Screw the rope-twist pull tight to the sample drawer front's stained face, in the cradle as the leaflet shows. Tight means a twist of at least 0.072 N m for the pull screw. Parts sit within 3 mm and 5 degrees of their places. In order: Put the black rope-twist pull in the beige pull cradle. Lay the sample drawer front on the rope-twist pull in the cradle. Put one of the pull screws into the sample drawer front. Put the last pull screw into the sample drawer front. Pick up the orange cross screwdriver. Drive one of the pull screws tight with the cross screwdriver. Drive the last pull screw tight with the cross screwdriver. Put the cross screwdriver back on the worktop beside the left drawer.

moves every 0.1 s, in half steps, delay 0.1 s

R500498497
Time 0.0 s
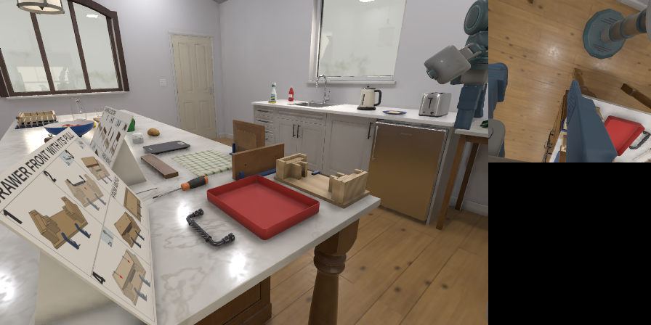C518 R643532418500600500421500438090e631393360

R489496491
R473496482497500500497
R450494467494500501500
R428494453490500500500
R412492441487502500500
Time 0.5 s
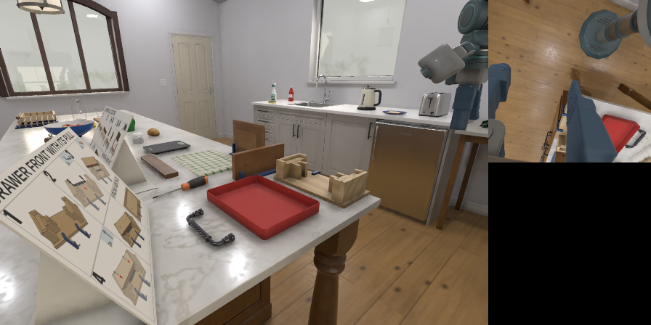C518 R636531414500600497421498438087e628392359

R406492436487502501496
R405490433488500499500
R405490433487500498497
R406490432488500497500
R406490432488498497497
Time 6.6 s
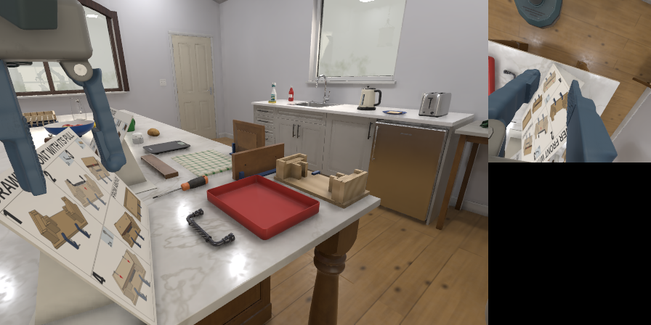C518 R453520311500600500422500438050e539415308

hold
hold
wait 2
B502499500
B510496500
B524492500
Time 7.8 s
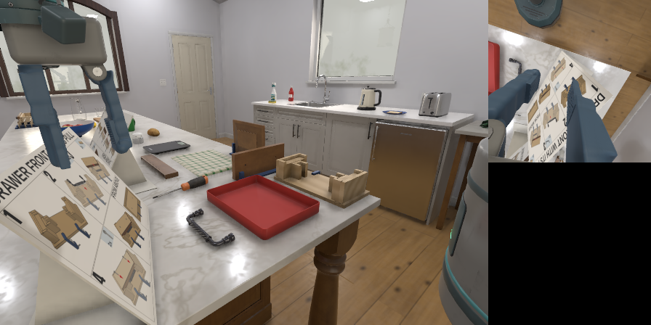C518 R446520331500600500422500438050e533415328

B549482500
B540486500
B527490500
B513495500
hold
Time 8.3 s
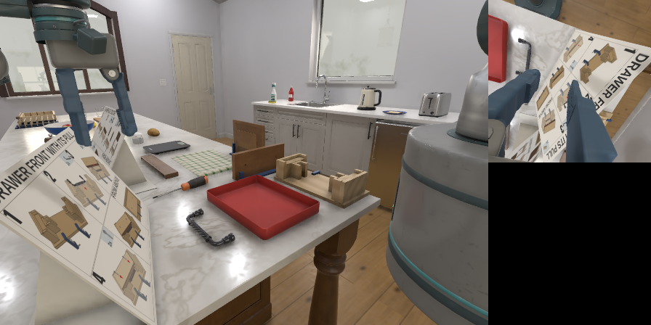C518 R438520354500600500422500438050e525415351

hold
hold
hold
hold
hold
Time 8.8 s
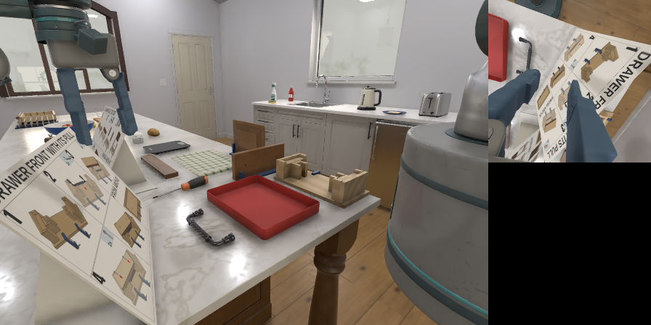C518 R439520354500600500422500438050e525415352

hold
R512508507496498499500
R521522519490498500500
R534542534483498502500
R545554543479496504500
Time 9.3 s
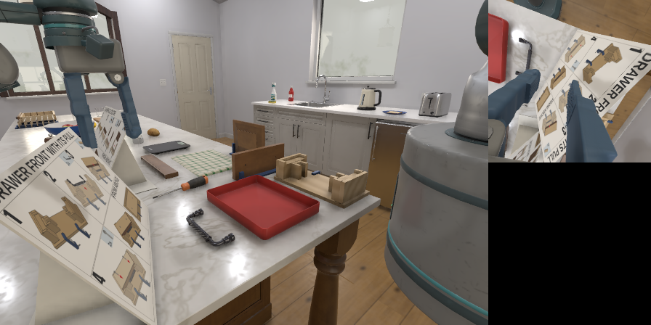C518 R440523356501600497422499437050e525415354

R554566548478496505500
R553570549479498506500
R553572549481500507500
R552574550484502510500
R554574551487504512500
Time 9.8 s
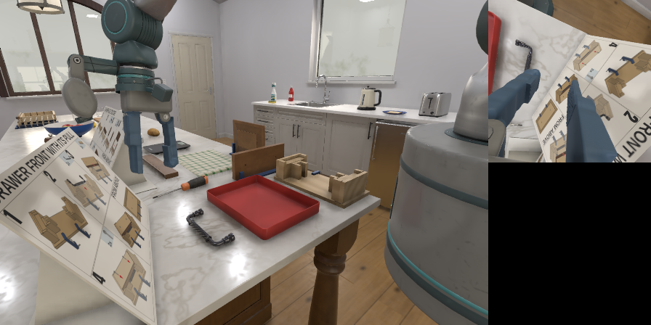C518 R452540368496598479424483437050e526416367

R554576551490504512500
R552576550495504512500
R551576548499504510500
R548574545502504510500
R542568543505504509500
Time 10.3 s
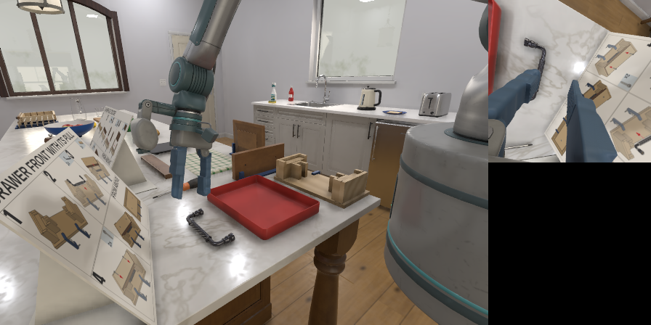C518 R464560381485595472424471441050e526422380

R533550532508502506500
R524532522507502503500
R512514510
hold
hold
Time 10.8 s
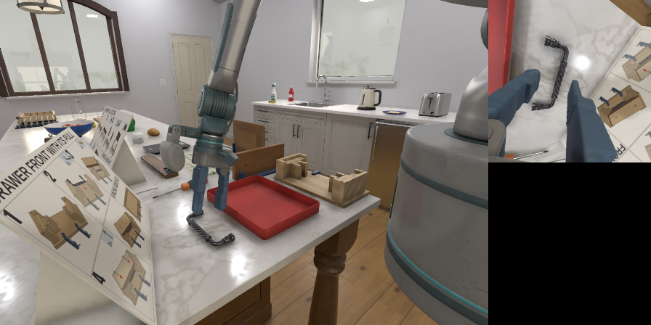C518 R471573389480595476425469442050e525427387

hold
hold
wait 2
R500514503500500500489
R497532508499500502472
R493552509
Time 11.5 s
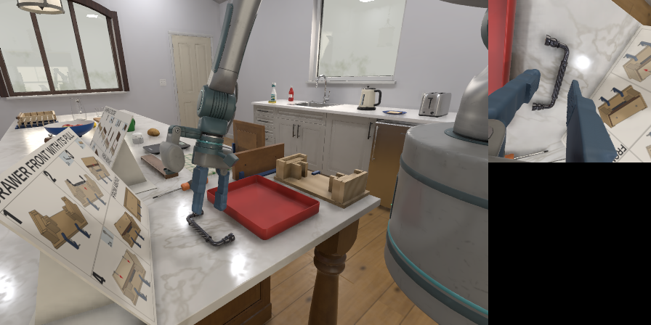C518 R471574389480595476425470442050e524428387

R491558508500502500475
R495552503
R497538498
R499526494
R501520496
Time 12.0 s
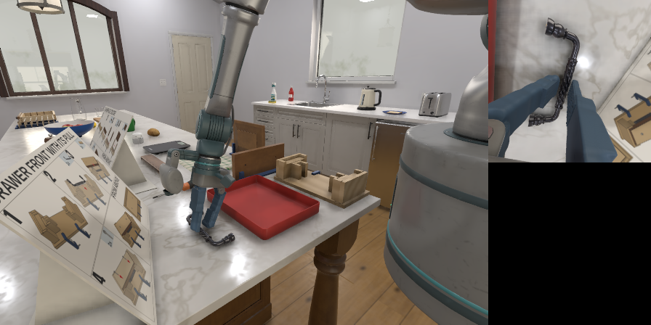C518 R469587391481595476424470442019e519440390

R502512497
hold
hold
R502506497499498502482
hold
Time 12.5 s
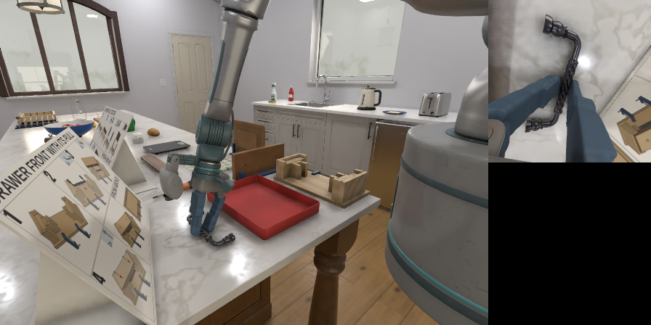C518 R469589391480595477424470442018e518442389

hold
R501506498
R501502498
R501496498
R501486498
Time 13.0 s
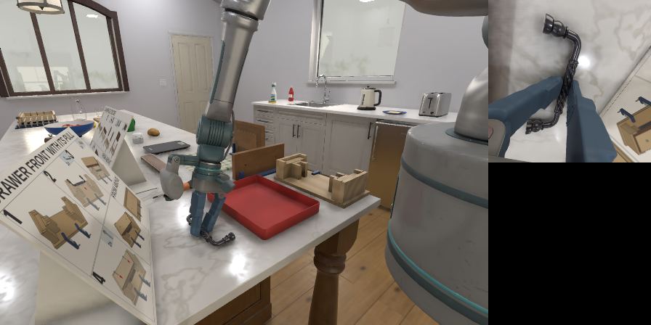C518 R468589390480595476424470442014e518442389

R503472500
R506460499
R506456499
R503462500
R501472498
